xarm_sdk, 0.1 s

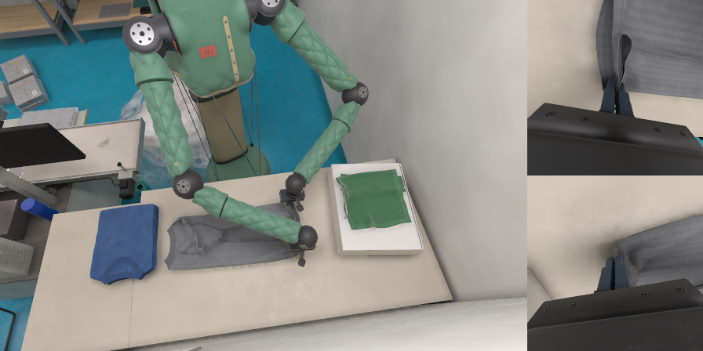R 889 -1 58, -2 -8 -100, -34 -94 8, 3. L 673 72 59, -1 -8 -100, -34 -94 8, 4. Base. Camera 1077 -226 1313, -42 18 -89, 44 90 -3
right.set_servo_cartesian([889.0, -1.5, 58.4, 175.5, -0.6, -19.8])
right.set_gripper_position(26)
left.set_servo_cartesian([673.1, 71.5, 58.6, 175.6, -1.0, -19.9])
left.set_gripper_position(30)
base.move(0.0, 0.0, 0.0)

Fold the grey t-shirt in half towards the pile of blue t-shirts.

right.set_servo_cartesian([883.5, -16.0, 80.8, 173.5, 0.0, -19.8])
right.set_gripper_position(22)
left.set_servo_cartesian([667.5, 56.6, 81.6, 173.2, -1.9, -19.9])
left.set_gripper_position(0)
base.move(0.1, 0.0, 0.0)
